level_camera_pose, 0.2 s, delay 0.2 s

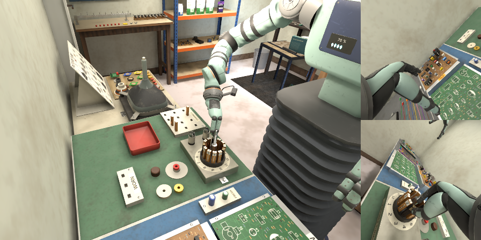R 122 456 545, -2 97 -26, -9 -26 -96, 7, tips 13 25 104, 13 53 105, 5 36 62. L 263 245 187, 0 100 0, 90 0 43, 81, tips 13 10 103, 18 -89 104, 3 -90 105. Base. Camera 562, 1 59 81, 100 -2 0
R530614386498597474491474404007t500500500i500500500m500500500 L566561297500600500590500543081t500500500i500500500m500500500 B500500500

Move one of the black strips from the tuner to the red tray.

R530617386498597474491474404000t499505500i500496500
